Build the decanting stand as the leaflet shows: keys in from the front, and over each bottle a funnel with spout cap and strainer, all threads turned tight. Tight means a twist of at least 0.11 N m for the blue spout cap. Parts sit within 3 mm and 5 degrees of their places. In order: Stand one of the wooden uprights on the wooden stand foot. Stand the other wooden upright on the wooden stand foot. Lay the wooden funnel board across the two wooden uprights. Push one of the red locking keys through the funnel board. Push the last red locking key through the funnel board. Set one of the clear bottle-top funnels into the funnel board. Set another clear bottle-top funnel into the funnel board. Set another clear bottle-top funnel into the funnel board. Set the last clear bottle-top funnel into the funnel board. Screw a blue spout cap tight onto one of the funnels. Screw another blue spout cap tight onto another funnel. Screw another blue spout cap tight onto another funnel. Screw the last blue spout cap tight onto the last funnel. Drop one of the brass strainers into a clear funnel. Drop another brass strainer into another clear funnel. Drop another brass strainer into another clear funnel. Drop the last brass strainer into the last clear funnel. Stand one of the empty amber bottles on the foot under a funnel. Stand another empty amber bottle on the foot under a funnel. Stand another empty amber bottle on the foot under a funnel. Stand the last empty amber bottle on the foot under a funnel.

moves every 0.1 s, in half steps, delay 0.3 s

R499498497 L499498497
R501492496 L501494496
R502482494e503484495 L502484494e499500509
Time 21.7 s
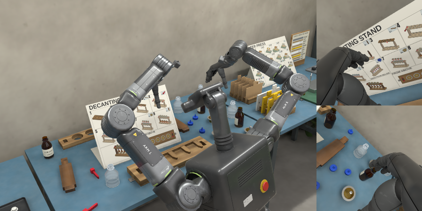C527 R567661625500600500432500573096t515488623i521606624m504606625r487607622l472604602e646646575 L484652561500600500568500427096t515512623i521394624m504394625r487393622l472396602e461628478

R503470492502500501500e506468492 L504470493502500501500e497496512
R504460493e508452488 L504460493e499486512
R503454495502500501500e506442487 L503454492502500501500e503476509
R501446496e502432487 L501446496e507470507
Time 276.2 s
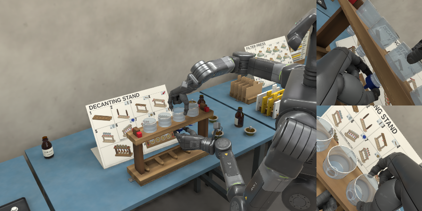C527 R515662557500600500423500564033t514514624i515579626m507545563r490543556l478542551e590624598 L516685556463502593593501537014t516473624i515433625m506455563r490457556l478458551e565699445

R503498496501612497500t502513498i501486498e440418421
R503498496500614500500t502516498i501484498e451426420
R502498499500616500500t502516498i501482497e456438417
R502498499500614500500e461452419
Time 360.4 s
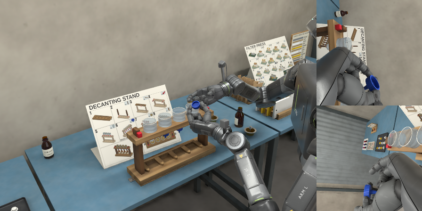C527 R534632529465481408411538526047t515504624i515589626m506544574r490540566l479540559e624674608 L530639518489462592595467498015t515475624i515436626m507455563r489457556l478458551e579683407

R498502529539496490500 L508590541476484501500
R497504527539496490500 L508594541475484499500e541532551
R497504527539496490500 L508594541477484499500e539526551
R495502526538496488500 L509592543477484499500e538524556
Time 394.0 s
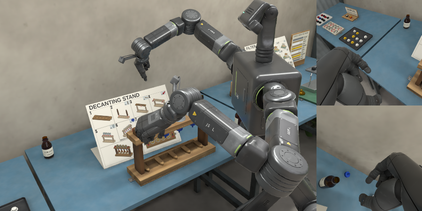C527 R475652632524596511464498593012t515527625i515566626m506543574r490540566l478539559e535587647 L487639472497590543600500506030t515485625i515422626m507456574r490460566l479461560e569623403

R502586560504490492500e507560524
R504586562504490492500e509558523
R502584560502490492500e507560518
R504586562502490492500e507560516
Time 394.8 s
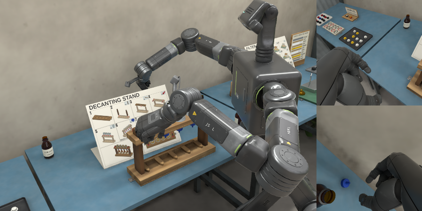C527 R476688658535591521450499587012t515527625i515566626m506543574r490540566l478539559e538613658 L487639472497590543600500506030t515485625i515422626m507456574r490460566l479461560e569623403

R502542532502494496500e498520498
R503526518
hold
hold
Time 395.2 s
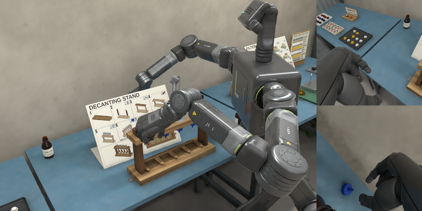C527 R476703670539589525445501584012t515527625i515566626m506543574r490540566l478539559e538622659 L487639472497590543600500506030t515485625i515422626m507456574r490460566l479461560e569623403

R500496498
hold
hold
R500496498 L502498498
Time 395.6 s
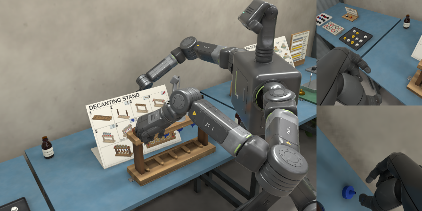C527 R476706672539588526444500583012t515527625i515566626m506543574r490540566l478539559e537623658 L487639472497590543600500506030t515485625i515422626m507456574r490460566l479461560e569623403

R498496496 L502498496
hold
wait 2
R510514505
R519532511
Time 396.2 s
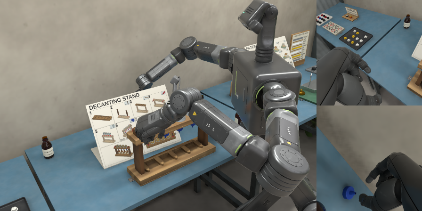C527 R476706671539588526444500583012t515527625i515566626m506543574r490540566l478539559e537623658 L487639472497590543600500506030t515485625i515422626m507456574r490460566l479461560e569623403

R525544515
R523544515
R521538513
R516528509 L500498498
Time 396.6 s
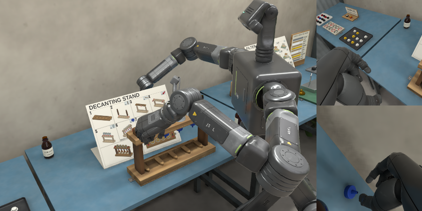C527 R477709672539588526444500583012t515527625i515566626m506543574r490540566l478539559e538624658 L487639472497590543600500506030t515485625i515422626m507456574r490460566l479461560e569623403

R510516505
hold
hold
hold
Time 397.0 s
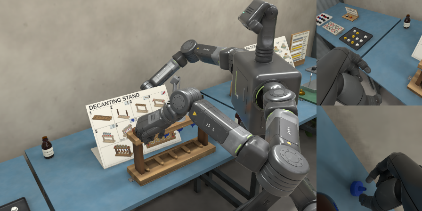C527 R481717675539588526445500583012t515527625i515566626m506543574r490540566l478539559e539628659 L487639472497590543600500506030t515485625i515422626m507456574r490460566l479461560e569623403

Rt500506500i500493500
hold
Rt500506500i501493500
Rt500505500i501493500
Rt500505500i501493500
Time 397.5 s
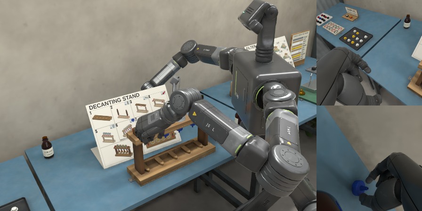C527 R482718675539588526445500583008t515530625i515563626m506543574r490540566l478539559e539628659 L487639472497590543600500506030t515485625i515422626m507456574r490460566l479461560e569623403

Rt500505500i501493499
Rt500502500i500496499
Rt501506498i501493498
Rt502511496i502489496m500500497r500500497l501500498
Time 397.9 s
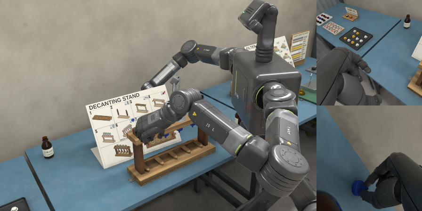C527 R482718675539588526445500583000t515535625i516556627m506543574r490540566l478539559e539628659 L487639472497590543600500506030t515485625i515422626m507456574r490460566l479461560e569623403

Rt502513495i503487495
R502484498i502487495m500500497r500500497l501501497 L502496506506498500500
R502460498m500500497r500500497l501501497 L503494516518496499500
R500428500m500500497e523466517 L503494524528494498500
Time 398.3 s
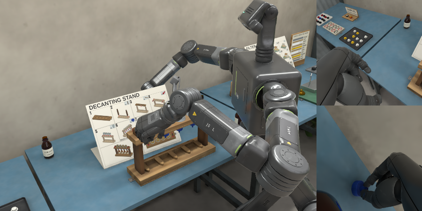C527 R482718675539588526445500583000t515536625i516554626m506543572r490540564l479539558e539628659 L487639472497590543600500506030t515485625i515422626m507456574r490460566l479461560e569623403

R500404500m500500497r500500497l500500498e527458520 L502494526532494496500
R502388500e535456522 L502492526532494496500
R502384500500500500500m500500497r500501497l500500498e535464520 L502492526532494496500
R502384500e531470516 L502492528532494498500
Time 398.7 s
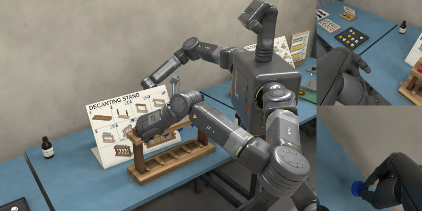C527 R482709676539588526444500583000t515536624i516554626m506543569r490540561l479540555e541625661 L487638476497584554600498509030t515485625i515422626m507456574r490460566l479461560e570624403

R502384500m500500497r500501498l500501498e527470512 L502494528532494498500
R502384498e523472509 L502494528530494496500
R500382498m500501498r499501498e516474505 L502494528530494496500
R500380498e514472503 L502492528532494498500
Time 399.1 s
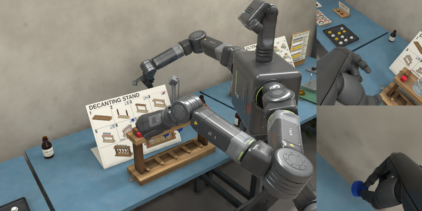C527 R482685676539589526444500583000t515536624i516554626m506543565r490541558l479540553e548617665 L487636482496569572599493512030t515485625i515422626m507456574r490460566l479461560e572625403

R500384496m500501499r500501499l500501499e506468498 L502494528532494498500
R501390482494494502500 L502494528532494496500
R501402456488486505500 L502496528532496496500
R502426432481478509500 L502496528532494496500
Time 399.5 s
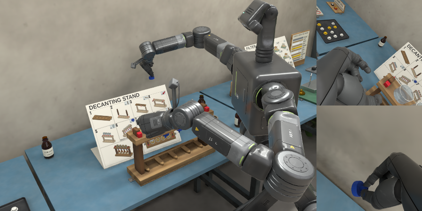C527 R482661675539589526444500583000t515536624i516554626m506544563r490542556l478541552e552611667 L488634489494552585598488515030t515485625i515422626m507456574r490460566l479461560e573627402

R501458418477474511500 L502494530530494498500
R501482414475474513500 L502494530530494498500
R501494412475472513500 L502496530532494496500
R501498412473472512500 L502496530532494496500
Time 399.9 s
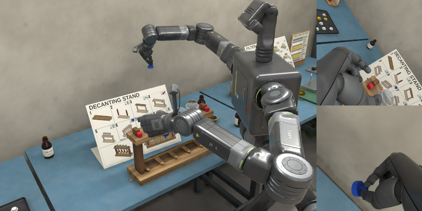C527 R482643665531593521435505576000t515536624i516554626m506545563r490542556l478542551e554607667 L488633496491531595597481515030t515485625i515422626m507456574r490460566l479461560e574629402

R501498414473472512500 L502496532530494496500
R501498414473472512500e514500505 L502496532530494496500
R499498412473472512500 L502496532532494496500
R501498412473472512500 L502496532532494496500
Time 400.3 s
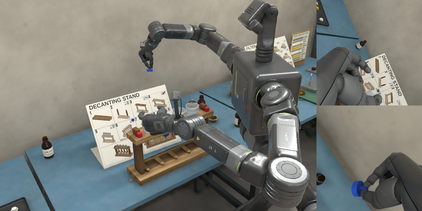C527 R482642647520598509421511560000t515536624i516554626m506545563r490542556l478542551e557608668 L488631502488510599596476514030t515485625i515422626m507456574r490460566l479461560e572632403

R501498414473472512500 L502494532532494498500
R499498414473472512500 L502494532532494498500
R499500414473472512500 L500494532532494496500
R499500412473472512500 L502494532532494496500
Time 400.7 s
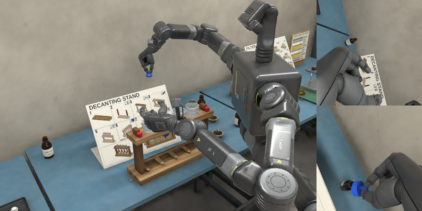C527 R481642628511599494409512540000t515536624i516554626m506545563r490542556l478542551e559608669 L488629509484488598595471512030t515485625i515422626m507456574r490460566l479461560e569643406

R499500412473470512500 L502494532532492496500
R499498414473472512500e498498500 L502496532530492496500
R501498414471476512500 L502496532528494498500e506598597
R501494416467480510500 L503496524522496497500e509578585
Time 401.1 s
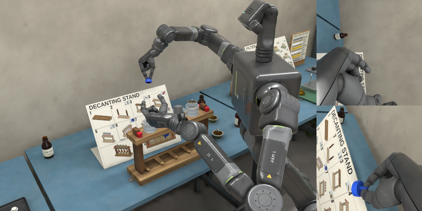C527 R481642609505597477402510519000t515536624i516554626m506545563r490542556l478542551e559610669 L488628516480467592594466508030t515485625i515422626m507456574r490460566l479461560e566664417

R501494422464486506500 L499498510512498499500e505542546
R502492430460492502500 Le501510512
R504490438460498498500
R503488446460502496500 L502498498
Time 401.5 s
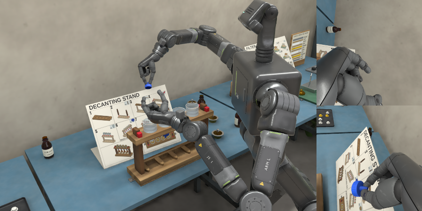C527 R481642591503591458400504501000t515536624i516554626m506545563r490542556l478542551e558610669 L488626521475451584593463506030t515485625i515422626m507456574r490460566l479461560e567683435

R505488452460506494500
R507490456460508492500
R506490458460508492500
R504490458460508492500
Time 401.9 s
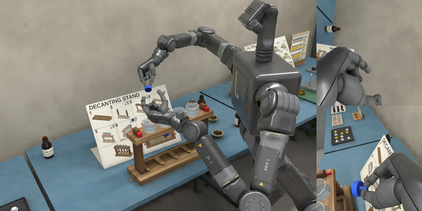C527 R482639578506575434400506498000t515536624i516554626m506545563r490542556l478542551e556612668 L488626521475451584593463506030t515485625i515422626m507456574r490460566l479461560e568684436

R505490456463508490500
R507490456463506490500
R507490454460506492500
R505490456462508492500
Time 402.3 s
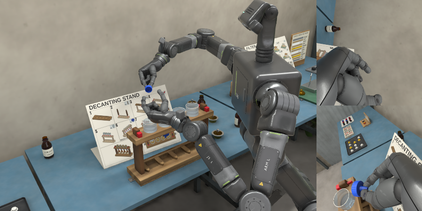C527 R483637569505553416401512502000t515536624i516554626m506545563r490542556l478542551e556614669 L488626522475451584593463506030t515485625i515422626m507456574r490460566l479461560e568684436

R507490454462508492500
R507490454461508490500
R509492452461508490500
R509492452461508490500
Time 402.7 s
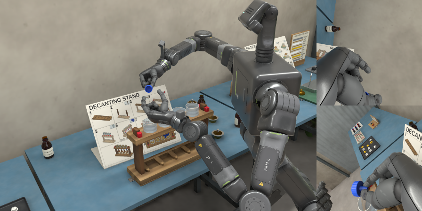C527 R484634560503529404402520502000t515536624i516554626m506545563r490542556l478542551e554616668 L488626521475451584593463506030t515485625i515422626m507456574r490460566l479461560e567684436

R507490452460508492500
R505488452460508492500
R505490452461508490500e477624455
R507490452461508490500e486640439
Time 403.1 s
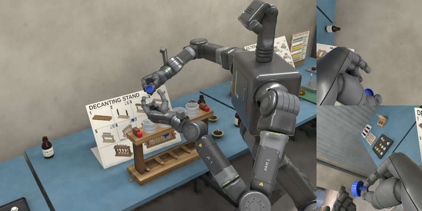C527 R485631550500501400404527501000t515536624i516554626m506545563r490542556l478542551e549626665 L488626521475451584593463506030t515485625i515422626m507456574r490460566l479461560e567684436

R507490452461508490500e495652422
R507490454460508492500e505648406
R509492456462508492500e514636395
R506492466472508492500e517602411
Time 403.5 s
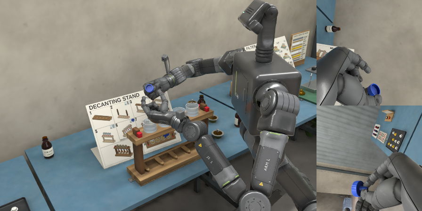C527 R487628540494474404406533497000t515536624i516554626m506545563r490542556l478542551e544650656 L488626521475451584593463506030t515485625i515422626m507456574r490460566l479461560e567684436

R503496482486504495500
hold
hold
hold
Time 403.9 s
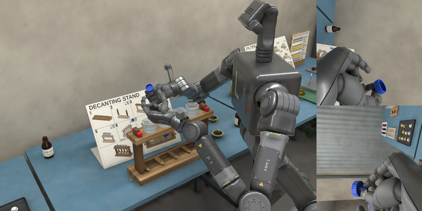C527 R487626533487454412407537494000t515536624i516554626m506545563r490542556l478542551e546677637 L488626521475451584593463506030t515485625i515422626m507456574r490460566l479461560e567684436

hold
R502500500 L500500500
hold
hold
L500498500
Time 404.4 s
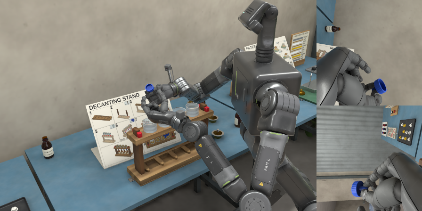C527 R487626533487454412408538494000t515536624i516554626m506545563r490542556l478542551e546678636 L488626521475451584593463506030t515485625i515422626m507456574r490460566l479461560e568684436

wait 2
L497490514500496504500
L494482530500494508500
L494478536500494508500
L492482532
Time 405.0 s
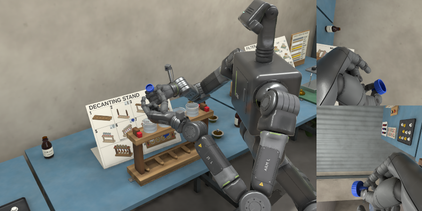C527 R488626533487454412407537494000t515536624i516554626m506545563r490542556l478542551e546678636 L488626521475451584593463506030t515485625i515422626m507456574r490460566l479461560e567684436

L495488518
Rt503512496i502489496r499501500
hold
hold
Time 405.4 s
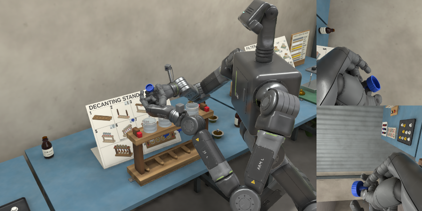C527 R487626533487454412407538494000t515536624i516554626m506545563r490542556l478542551e546678636 L487623528475450583594467509030t515485625i515422626m507456574r490460566l479461560e563688446

hold
hold
Lt500494500i500507500
hold
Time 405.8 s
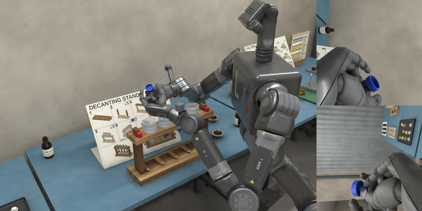C527 R488626533487454412407537494000t516537624i516554626m506545563r490543556l478542551e546678636 L487622528474450583594467509030t515485625i515422626m507456574r490460566l479461560e562688447

Lt500494499i500508499
Lt500494499i500508499
Li500507500
Lt500497500
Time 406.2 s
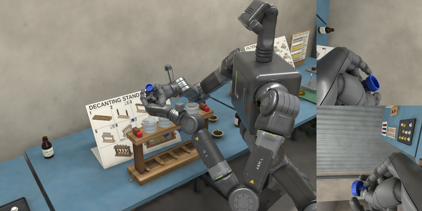C527 R487626533487454412407538494000t516537624i516554626m506545563r490543556l478542551e546678636 L487622528474450583594467509023t515480625i515428626m507456574r490460566l479461560e562688447

Lt500499500i500503499
Lt501491498i502510497m500500498r500500498l500500498
Lt502483496i503517494m500500497r500500497l501500497
Lt502481495i503518494m500500497
